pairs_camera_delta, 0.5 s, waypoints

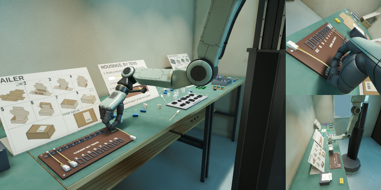R -137 145 827, -7 98 17, -62 9 -78, 0, tips 24 49 128, 27 63 130, 8 54 76, -14 51 68. Base. Camera 1157, -2 -96 -26

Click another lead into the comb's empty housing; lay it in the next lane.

position x=-6 y=-1 z=+4 rotation rx=+0.1 ry=+0.5 rz=+0.2 thumb thumb_x=+3 thumb_y=+11 thumb_z=-6 index index_x=+0 index_y=-9 index_z=-5 middle middle_x=+0 middle_y=-1 middle_z=+1 ring ring_x=+0 ring_y=-1 ring_z=+1 | base forward=+0 left=+0 turn_left=+0.0
